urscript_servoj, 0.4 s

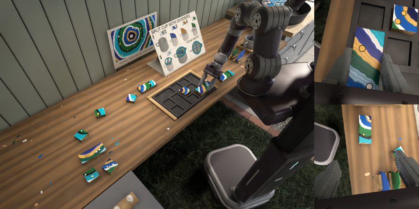R joints 6 35 -14 129 51 45 10, 410 -105 237, 3 55 -84, 85 43 31, 94. L joints -11 23 70 71 -40 47 -18, 329 241 48, -24 53 -82, 91 42 0, 50. Torso joints 804. Base. Camera -421 760 844, 65 -19 -74, -30 -96 -1
servoj([0.1125, 0.6090, -0.2391, 2.2584, 0.8962, 0.7799, 0.1664]) # right
rq_move(0) # right
servoj([-0.1990, 0.3959, 1.2284, 1.2323, -0.7034, 0.8117, -0.3131]) # left
rq_move(119) # left
set_torso([0.804])
set_base([0.000, 0.000, 0.0000])

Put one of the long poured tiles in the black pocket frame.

servoj([-0.1985, 0.4290, 1.2350, 1.2091, -0.7159, 0.7987, -0.2970]) # left
rq_move(147) # left
set_base([0.000, 0.000, 0.0003])
